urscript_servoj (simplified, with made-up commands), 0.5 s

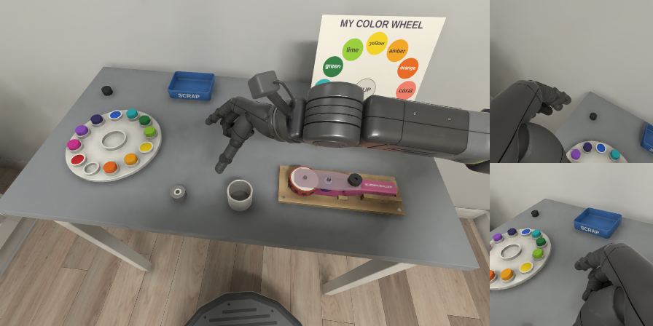R joints 86 42 -79 127 52 -52 98, 438 28 112, -12 68 -72, 98 17 0, 71, tips 15 -12 123, 15 105 124, 6 43 74, -10 40 66, -22 39 60. L joints 41 76 14 121 77 -87 84, 454 374 299, 45 -55 -70, -77 -64 0, 96, tips 15 12 123, 21 -106 124, 4 -106 125, -13 -107 122, -28 -104 102. Torso joints 185. Base. Camera 149 -6 456, 57 -5 -82, -7 -100 1
right: servoj([1.5063, 0.7393, -1.3709, 2.2127, 0.9101, -0.9005, 1.7075])
right: rq_move(65)
right: set_thumb([0.015, -0.012, 0.123])
right: set_index([0.015, 0.105, 0.124])
right: set_middle([0.006, 0.043, 0.074])
right: set_ring([-0.010, 0.040, 0.066])
right: set_little([-0.022, 0.039, 0.060])
left: servoj([0.7195, 1.3329, 0.2499, 2.1184, 1.3414, -1.5131, 1.4663])
left: rq_move(0)
left: set_thumb([0.015, 0.012, 0.123])
left: set_index([0.021, -0.106, 0.124])
left: set_middle([0.004, -0.106, 0.125])
left: set_ring([-0.013, -0.107, 0.122])
left: set_little([-0.028, -0.104, 0.102])
set_torso([0.185])
set_base([0.000, 0.000, 0.0000])

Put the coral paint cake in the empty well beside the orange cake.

right: servoj([1.5071, 0.7349, -1.3716, 2.2098, 0.9094, -0.9032, 1.7086])
right: rq_move(66)
right: set_index([0.015, 0.106, 0.124])
right: set_middle([0.006, 0.044, 0.074])
right: set_ring([-0.010, 0.041, 0.066])
right: set_little([-0.021, 0.039, 0.060])
left: servoj([0.7144, 1.3288, 0.2553, 2.1149, 1.3397, -1.5146, 1.4608])
set_base([-0.008, -0.069, 0.0951])
